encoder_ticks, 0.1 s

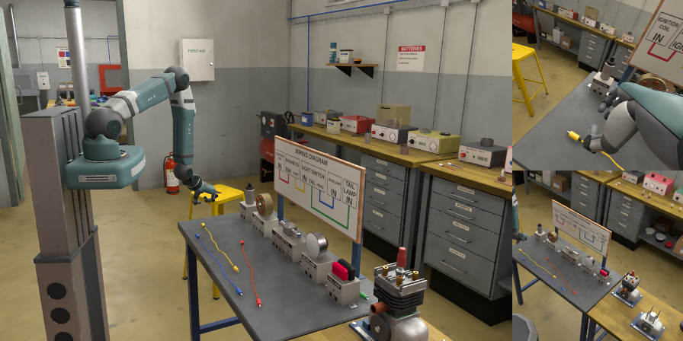R joints -50 61 123 -46 35, 338 378 900, -15 35 -92, 92 39 -1, 17, tips 17 24 107, 17 69 107, 6 44 74. Torso joints 827. Base. Camera 479 -1338 1521, 5 96 -27, 100 -5 0
1482,2740,3452,1520,2443,17,17,24,107,17,69,107,6,44,74,827,0,0,2048

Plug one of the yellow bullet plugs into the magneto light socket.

1482,2730,3458,1524,2443,17,17,24,106,16,69,107,6,44,74,803,0,0,2048
